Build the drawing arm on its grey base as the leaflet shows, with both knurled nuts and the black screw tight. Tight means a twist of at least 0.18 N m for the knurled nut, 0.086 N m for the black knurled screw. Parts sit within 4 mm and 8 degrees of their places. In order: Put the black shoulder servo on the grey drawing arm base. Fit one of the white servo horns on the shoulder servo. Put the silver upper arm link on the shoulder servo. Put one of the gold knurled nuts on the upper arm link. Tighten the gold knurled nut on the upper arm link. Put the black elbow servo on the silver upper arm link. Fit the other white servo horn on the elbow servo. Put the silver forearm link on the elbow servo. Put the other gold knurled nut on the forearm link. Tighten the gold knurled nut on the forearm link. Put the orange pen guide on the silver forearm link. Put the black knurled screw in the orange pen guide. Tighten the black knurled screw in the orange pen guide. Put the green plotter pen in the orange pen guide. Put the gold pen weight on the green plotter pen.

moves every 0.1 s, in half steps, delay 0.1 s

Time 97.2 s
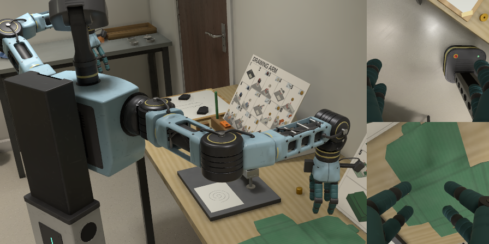C524 R579681512493600502474501403040t519472631i519528631m481528631r481472631e513621481 L397633706500600500578500437112t519566631i519434631m481434631r481566631e341586654

R578540402498606501500
R574544404500604500500
R566548414500592500500
R555550429499576498500
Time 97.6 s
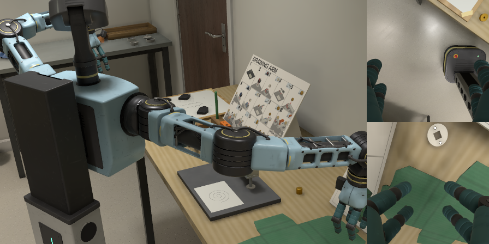C524 R594689493494599508417499444040t519472631i519528631m481528631r481472631e522622488 L397633706500600500578500437112t519566631i519434631m481434631r481566631e341586654

R535534455497548497500
hold
R503502492497508497500
R499500498
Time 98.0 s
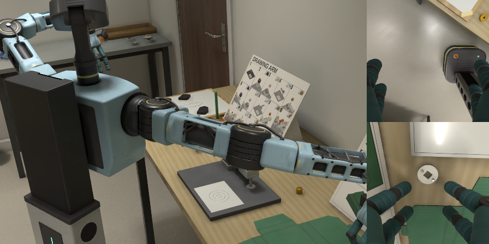C524 R598694488496600508407499463040t519472631i519528631m481528631r481472631e526624493 L397633706500600500578500437112t519566631i519434631m481434631r481566631e341586654

hold
hold
hold
hold
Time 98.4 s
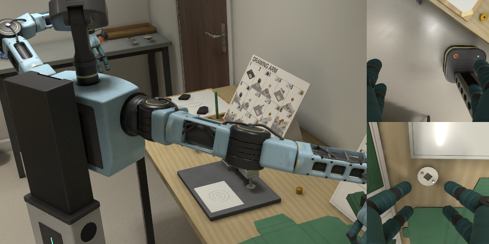C524 R599694487497600508407500464040t519472631i519528631m481528631r481472631e526624493 L397633706500600500578500437112t519566631i519434631m481434631r481566631e341586654

hold
R496496502
hold
hold
hold
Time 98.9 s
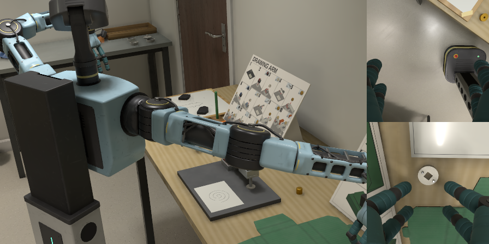C524 R598694488497600508407500463040t519472631i519528631m481528631r481472631e526623493 L397633706500600500578500437112t519566631i519434631m481434631r481566631e341586654

R498512496
R498524496
R498532496
R499532498
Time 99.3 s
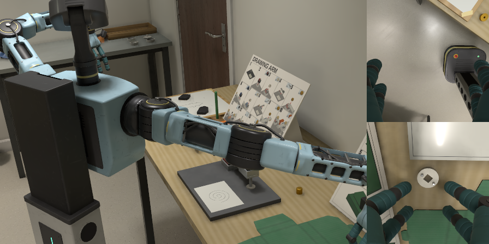C524 R599698487497600508407500464040t519472631i519528631m481528631r481472631e527624494 L397633706500600500578500437112t519566631i519434631m481434631r481566631e341586654

R497528499
R497520499
R497510499
hold
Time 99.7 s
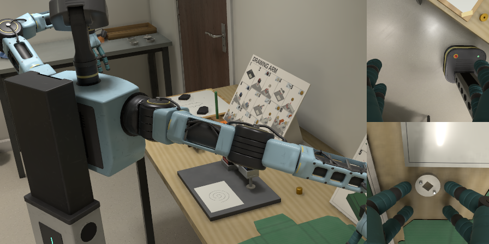C524 R599702487497600508407500464040t519472631i519528631m481528631r481472631e528625496 L397633706500600500578500437112t519566631i519434631m481434631r481566631e341586654

hold
Rt500504500i500495500m500496500r500504500
hold
Rt500504500m500496500r500504500
Rt500504500i500495500m500496500r500504500
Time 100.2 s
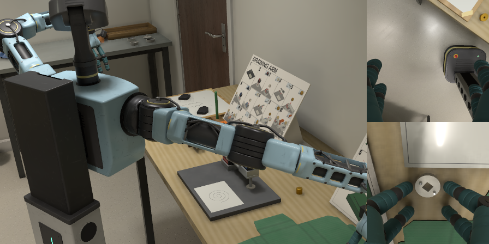C524 R598702487497600508407500464034t519475631i519526631m481525631r481475631e528625496 L397633706500600500578500437112t519566631i519434631m481434631r481566631e341586654

Rt500504500m500496500r500504500
Rt500504500i500495500m500496500r500504500
Rt500499500i500499500m500500501r500500501
Rt500502499i500494498m500496499r500504499
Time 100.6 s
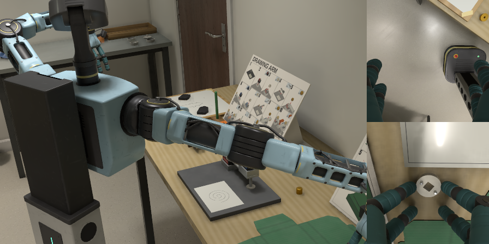C524 R598701487497600507407500464029t519479631i519524631m481521631r481479631e528625496 L397633706500600500578500437112t519566631i519434631m481434631r481566631e341586654

Rt500504499i500491498m500494498r500507498
hold
R497500499t500505499i500492498m500495498
Rt500506499i500492498m500496499r500503499
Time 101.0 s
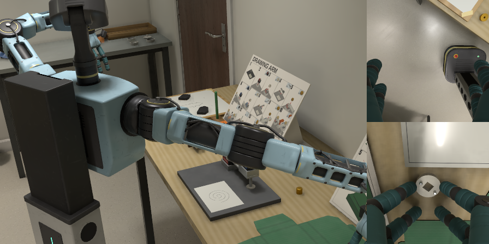C524 R598702487497600508407500464027t519479631i519522631m481515629r481485629e528625496 L397633706500600500578500437112t519566631i519434631m481434631r481566631e341586654

hold
hold
R491480510500484500500
R481458523500466500500
R468444542500436500500e461486454
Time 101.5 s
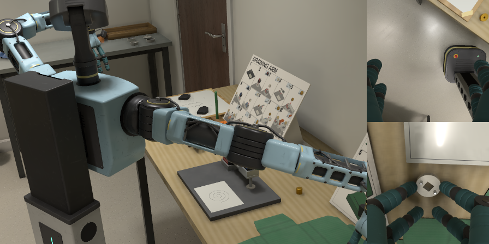C524 R597698490496600507412500452026t519479631i519522631m481513628r481486629e526624493 L397633706500600500578500437112t519566631i519434631m481434631r481566631e341586654

R454444556500412500500e457490455
R447450570502396499500e459494459
R444454578502390499500e466494466
R442460583501390502500e474496474
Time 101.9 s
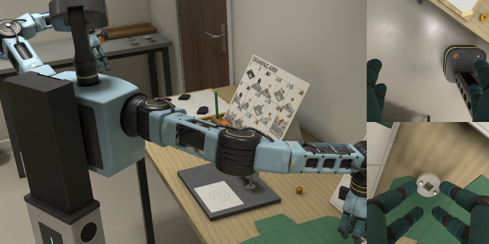C524 R588689503494600503458500409026t519479631i519522631m481513628r481486629e518622485 L397633706500600500578500437112t519566631i519434631m481434631r481566631e342586654

R439462587501390502500e480498483
R438464589501390502500e486500488
R436466590501392502500
R434468595502392504500
